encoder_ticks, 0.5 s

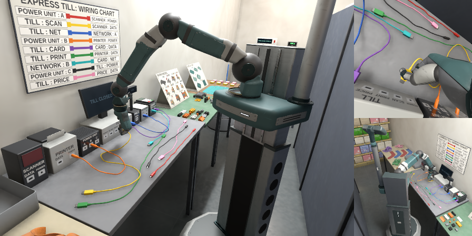R joints 43 60 86 34 -151, 452 -406 865, 18 -57 -80, -24 76 -60, 0, tips 49 48 115, 20 44 119, 5 36 70. Torso joints 752. Base. Camera 757 590 1343, -51 -78 -36, -85 53 5
2538,2730,3027,2436,334,0,49,48,115,20,44,119,5,36,70,752,0,0,2048

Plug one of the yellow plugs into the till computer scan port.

2541,2810,2910,2473,219,0,45,50,115,20,43,117,5,37,71,752,0,0,2048
